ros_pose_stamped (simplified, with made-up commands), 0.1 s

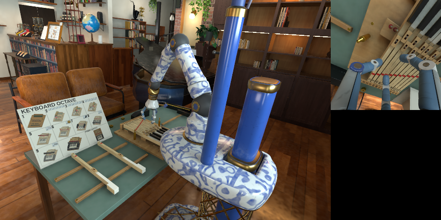R 482 -114 96, 5 2 -100, -3 100 1, 51, tips 0 -18 146, 36 23 146, -34 20 146. Base. Camera -282 758 650, 55 -74 -38, -78 -62 8
pose: {position: {x: 0.4824, y: -0.1141, z: 0.0957}, orientation: {x: -0.017, y: 0.999, z: 0.007, w: 0.027}}
gripper: {position: 0.0507}
thumb: {thumb_x: 0.0000, thumb_y: -0.0176, thumb_z: 0.1464}
index: {index_x: 0.0359, index_y: 0.0230, index_z: 0.1461}
middle: {middle_x: -0.0343, middle_y: 0.0203, middle_z: 0.1464}
base: {forward: 0.0000, left: 0.0000, turn_left: 0.000}

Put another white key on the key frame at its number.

pose: {position: {x: 0.4797, y: -0.0715, z: 0.1127}, orientation: {x: -0.017, y: 0.999, z: 0.008, w: 0.026}}
gripper: {position: 0.0488}
thumb: {thumb_x: 0.0000, thumb_y: -0.0178, thumb_z: 0.1460}
index: {index_x: 0.0343, index_y: 0.0206, index_z: 0.1461}
middle: {middle_x: -0.0343, middle_y: 0.0193, middle_z: 0.1464}
